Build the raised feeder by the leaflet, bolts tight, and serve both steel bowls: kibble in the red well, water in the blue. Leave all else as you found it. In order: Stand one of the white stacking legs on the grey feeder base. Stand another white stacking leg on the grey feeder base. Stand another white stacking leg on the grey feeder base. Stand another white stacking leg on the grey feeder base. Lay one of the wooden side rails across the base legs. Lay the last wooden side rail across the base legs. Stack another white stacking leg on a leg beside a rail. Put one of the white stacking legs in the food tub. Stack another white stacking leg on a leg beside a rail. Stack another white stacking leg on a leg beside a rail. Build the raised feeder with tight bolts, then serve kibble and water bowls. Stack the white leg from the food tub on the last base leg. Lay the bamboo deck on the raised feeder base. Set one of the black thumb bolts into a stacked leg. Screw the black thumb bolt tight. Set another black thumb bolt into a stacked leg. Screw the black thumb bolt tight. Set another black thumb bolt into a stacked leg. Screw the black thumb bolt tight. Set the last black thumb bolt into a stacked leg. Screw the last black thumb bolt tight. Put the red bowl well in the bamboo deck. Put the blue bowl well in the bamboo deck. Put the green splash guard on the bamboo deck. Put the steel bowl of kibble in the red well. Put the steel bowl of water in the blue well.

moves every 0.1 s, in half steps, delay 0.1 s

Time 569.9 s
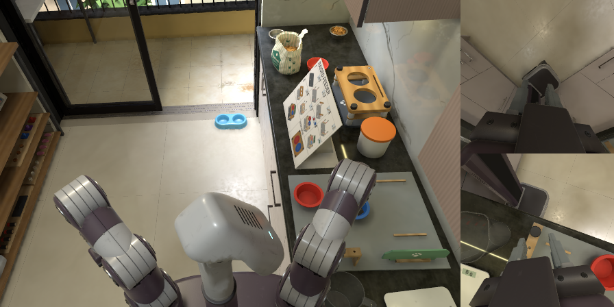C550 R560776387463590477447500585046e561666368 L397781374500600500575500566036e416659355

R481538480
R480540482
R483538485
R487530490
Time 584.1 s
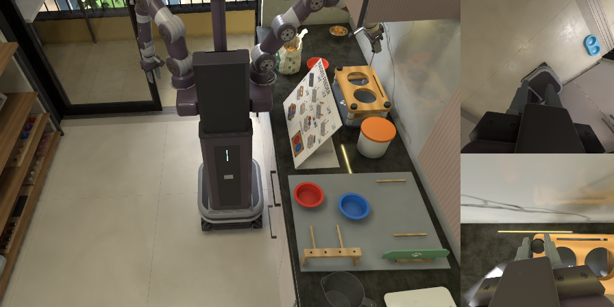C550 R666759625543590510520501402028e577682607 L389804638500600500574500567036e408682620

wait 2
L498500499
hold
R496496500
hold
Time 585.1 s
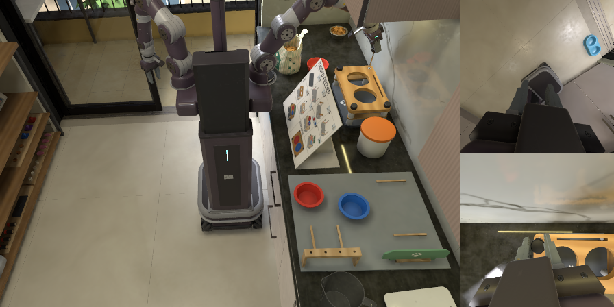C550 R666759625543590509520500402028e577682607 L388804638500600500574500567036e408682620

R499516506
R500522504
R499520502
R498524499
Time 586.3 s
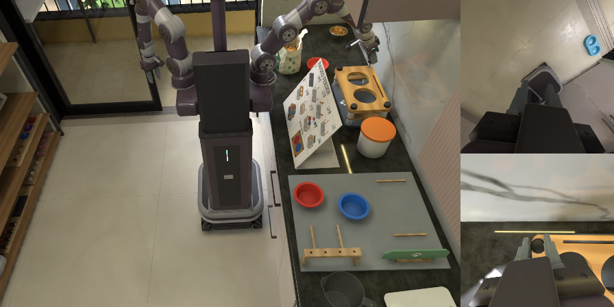C550 R666777626543590509520500402028e583688608 L388804638500600500574500567036e408682620

R497522501
R496518500
R498514499
R498508499
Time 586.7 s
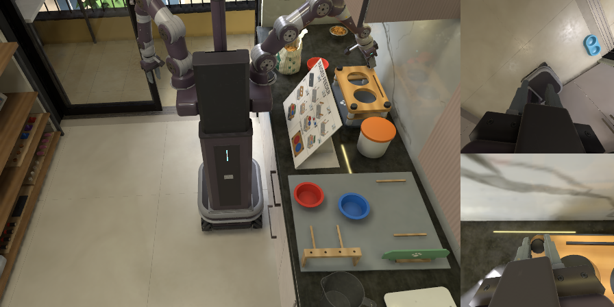C550 R666782626543590509520500402028e585690609 L389804638500600500574500567036e408682620

hold
hold
R498498499
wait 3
R498498499500500500518
hold
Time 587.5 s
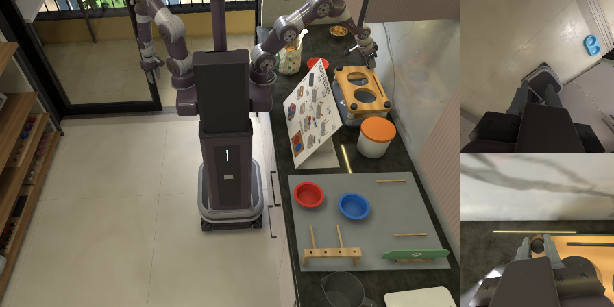C550 R666783626543590509520501402028e585691609 L388804638500600500574500567036e408682620

hold
hold
R500498500500498500500
R497498501487474505500
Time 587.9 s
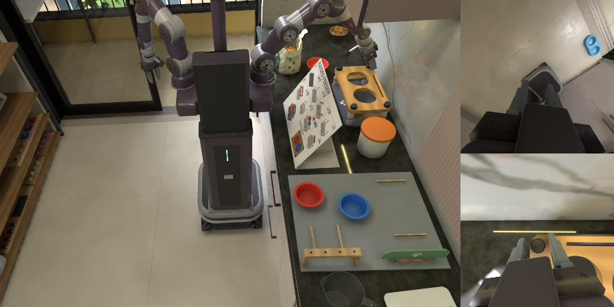C550 R666783626543590509520501402046e585691609 L388804638500600500574500567036e408682620

R494500499470442512500
R494502499465422517500
R495502497466418519500
R495500497469416518500
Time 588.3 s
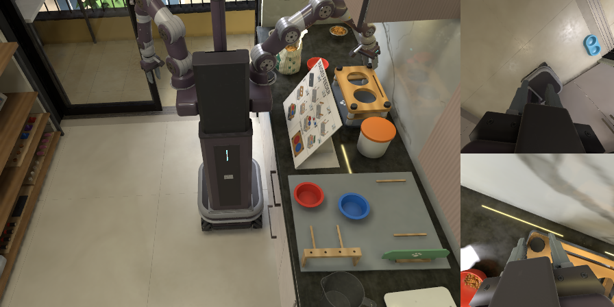C550 R665784626531595508560487421046e588693609 L388804638500600500574500567036e408682620

R494500499473416518500
R496500500478416514500
R496500498480414506500
R496498498482414500500
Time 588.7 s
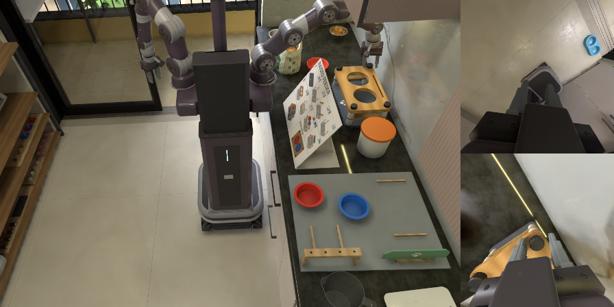C550 R664784626516599504595485474046e592699610 L389804638500600500574500567036e408682620

R498498499486414498500
R498498499486414498500
R498498499487414496500
R498496499487414496500
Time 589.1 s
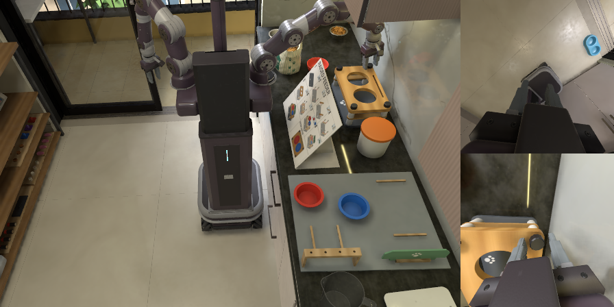C550 R664784626515599503591485538046e593700610 L388804638500600500574500567036e408682620

R498496499486416498500
R498498499490442497500
R498498499496476498500
R498498499
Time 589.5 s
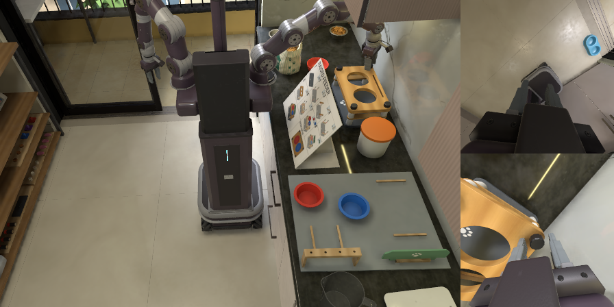C550 R664784626516599504562487578046e593700610 L389804638500600500574500567036e408682620

hold
R497498501500500500488
R496498500
R493498501
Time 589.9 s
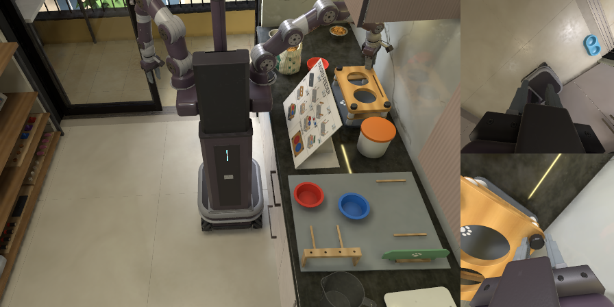C550 R664784626516599504561487578034e593699610 L389804638500600500574500567036e408682620

hold
hold
R498498499500500500466
hold
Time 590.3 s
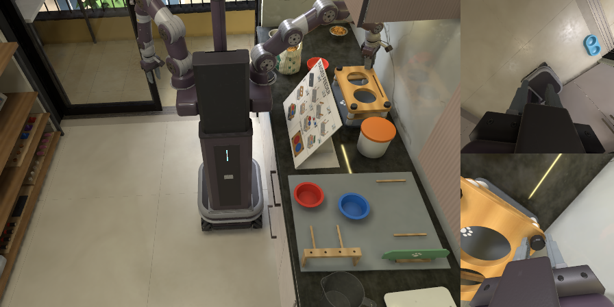C550 R664784626516599504561487578030e592699611 L388804638500600500574500567036e408682620

hold
hold
R498498499506546501497
R500498500514590502500
R498498499519610502496
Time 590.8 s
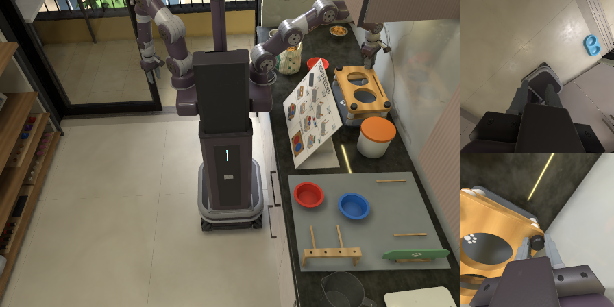C550 R664784626516599503577486562030e592699611 L388804638500600500574500567036e408682620

R498498499521612503500
R498498499520610501500
R498498499519610502500
R496498498519610502500
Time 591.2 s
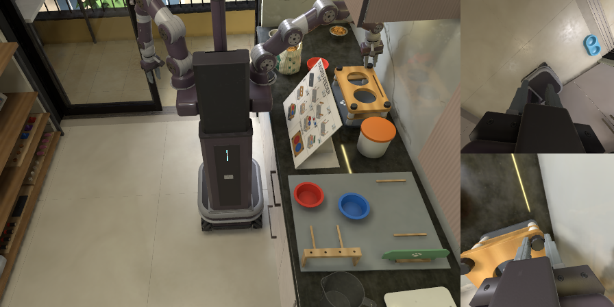C550 R664784626516599503598484485030e592699611 L389804638500600500574500567036e408682620

R496498500521610503500
R496500500520610505500
R496500500520612505500
R496500500520612505500
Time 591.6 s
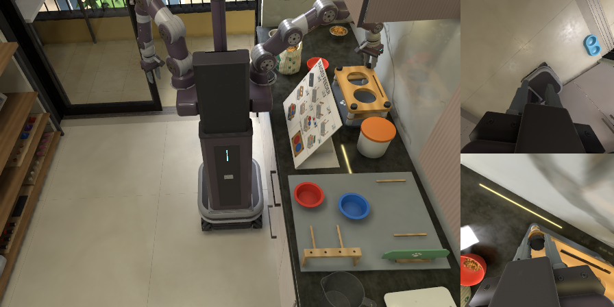C550 R664784626517599503556493417030e592699611 L389804638500600500574500567036e408682620

R495500502522610506500
R495500502521610503500
R495500502521610503500
R495500502522610504500
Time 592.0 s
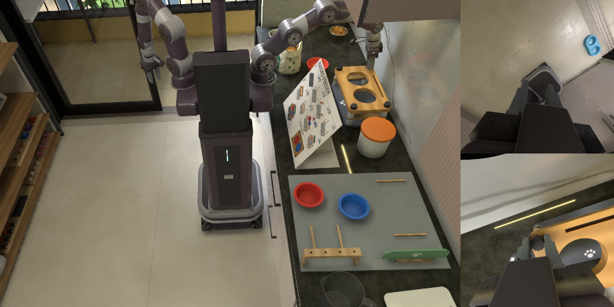C550 R664784626517599502478506403030e592699611 L389804638500600500574500567036e408682620

R495498502522606504500
R496498503517582501500
R496498503512554499500
R496498503509540500500
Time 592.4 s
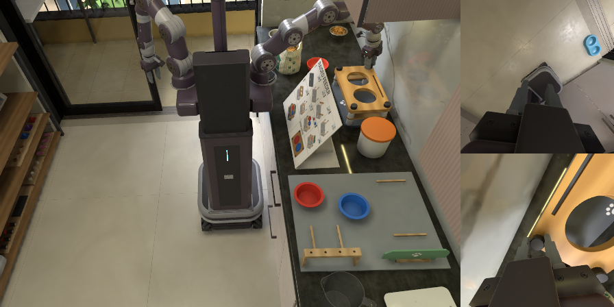C550 R664784626515599502422513439030e593700611 L389804638500600500574500567036e408682620

R496498503509536500500
R496498503509536500500
R496498503509540500500
R496498503513566500500
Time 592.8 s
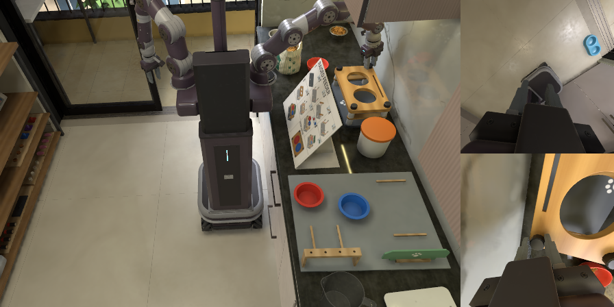C550 R664784626515599503408515463030e593700611 L389804638500600500574500567036e408682620

R496498503517594502500
R496498503519608502500
R496498503519602502500
R496498503513566502500
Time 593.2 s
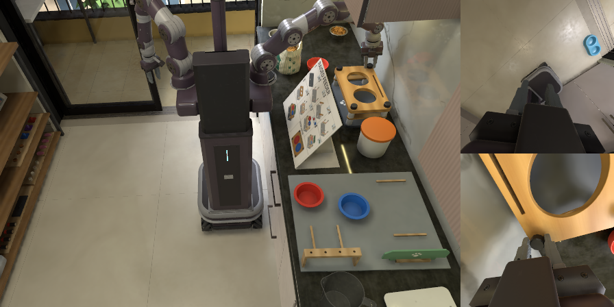C550 R664784626516599503406514530030e592700611 L388804638500600500574500567036e408682620

hold
hold
hold
R496498503500500500510
R496498503500500500508
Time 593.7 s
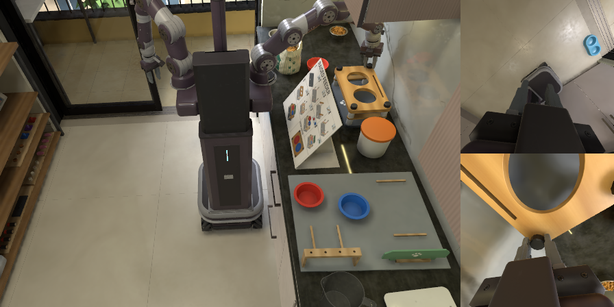C550 R664784626516599503413512548030e592699611 L389804638500600500574500567036e408682620

hold
hold
R498498499496474498500
R498498499490432497500
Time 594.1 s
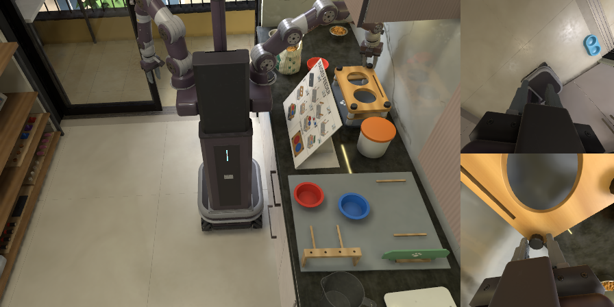C550 R663784626516599503413512549038e592699611 L388804638500600500574500567036e408682620

R498498499484400497500
R498496499481390498500
R498496499481388498500
R498498499482388496500
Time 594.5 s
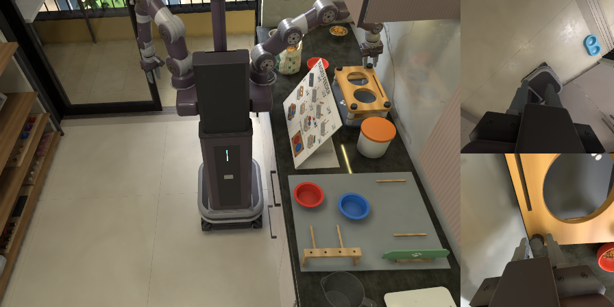C550 R664784626516599503402516487038e592699611 L388804638500600500574500567036e408682620

R498498499482388496500
R498498499482390496500
R498498499481390498500
R498498499479388497500
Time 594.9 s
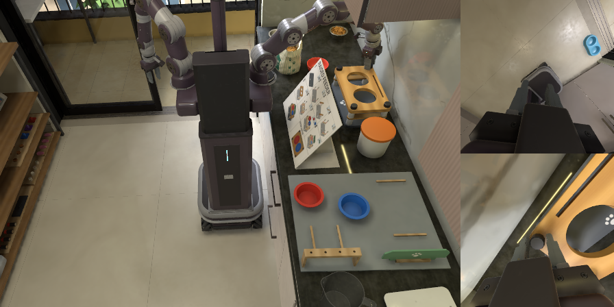C550 R664784626516599504444512418038e592699610 L388804638500600500574500567036e408682620

R497498501480388495500
R497498501482388496500
R498496499481390498500
R498496499481390498500
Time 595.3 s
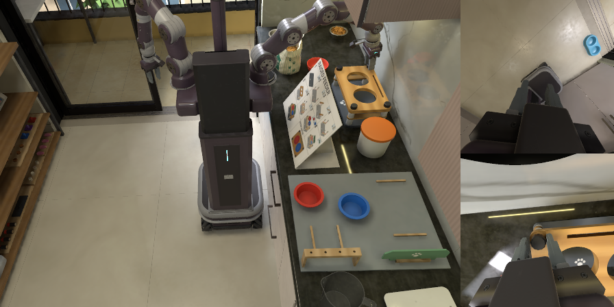C550 R664784626516599504522500402038e592699611 L388804638500600500574500567036e408682620

R498498499482388496500
R498498499480388495500
R498498499480390495500
R498496499482390496500
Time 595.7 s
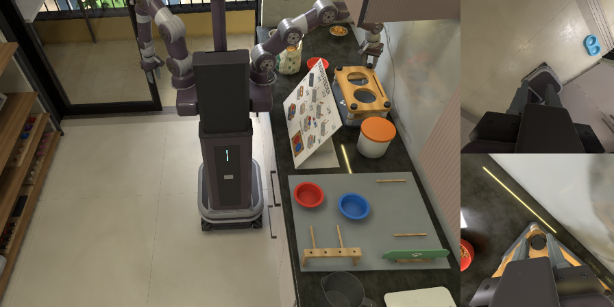C550 R664784626516599504586488450038e592700611 L389804638500600500574500567036e408682620

R498496499482388496500
R498498499480388495500
R498498499480388495500
R498498499481390498500
